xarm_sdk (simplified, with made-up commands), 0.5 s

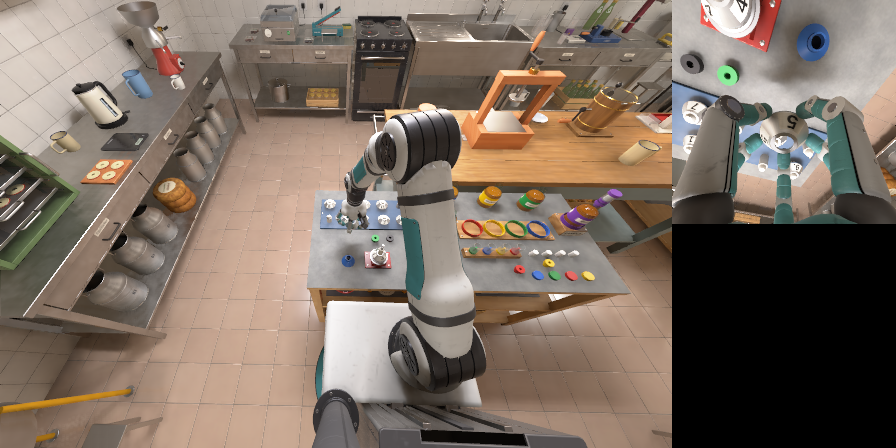R 554 137 128, 0 0 -100, 52 85 1, 56, tips 0 -36 146, 35 -11 146, 22 29 147, -21 29 146, -34 -11 146. Base. Camera 14 190 929, 55 2 -83, 3 -100 0
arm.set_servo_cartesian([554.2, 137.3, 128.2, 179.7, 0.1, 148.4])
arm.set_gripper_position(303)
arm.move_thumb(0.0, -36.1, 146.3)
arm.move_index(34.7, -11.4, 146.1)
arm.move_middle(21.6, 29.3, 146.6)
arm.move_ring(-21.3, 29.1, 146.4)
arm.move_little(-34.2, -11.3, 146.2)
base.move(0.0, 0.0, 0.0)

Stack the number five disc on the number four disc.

arm.set_servo_cartesian([472.1, 46.2, 161.2, 180.1, -0.1, 148.4])
arm.set_gripper_position(223)
arm.move_thumb(0.0, -33.5, 145.5)
arm.move_index(31.8, -10.6, 145.2)
arm.move_middle(19.0, 26.1, 145.4)
arm.move_ring(-18.9, 26.0, 145.4)
arm.move_little(-31.4, -9.7, 145.3)
base.move(0.1, 0.0, 0.0)
